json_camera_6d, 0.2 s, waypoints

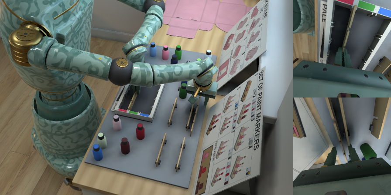R 212 13 1278, 6 52 85, -96 -21 20, 36. L -40 -28 1308, 1 68 73, 96 19 -19, 3. Base. Camera 983, -1 -68 -74
{"right": {"position": [0.212, 0.013, 1.278], "rotation": [-0.282, 0.829, -0.483, -0.957, -0.209, 0.200], "gripper": 0.036}, "left": {"position": [-0.040, -0.028, 1.308], "rotation": [0.273, -0.708, 0.651, 0.962, 0.195, -0.192], "gripper": 0.003}, "base": [0.000, 0.000, 0.000]}

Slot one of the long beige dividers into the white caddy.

{"right": {"position": [0.212, 0.013, 1.278], "rotation": [-0.281, 0.829, -0.483, -0.957, -0.209, 0.199], "gripper": 0.036}, "left": {"position": [-0.040, -0.025, 1.311], "rotation": [0.274, -0.708, 0.651, 0.962, 0.194, -0.193], "gripper": 0.000}, "base": [0.000, 0.000, 0.000]}
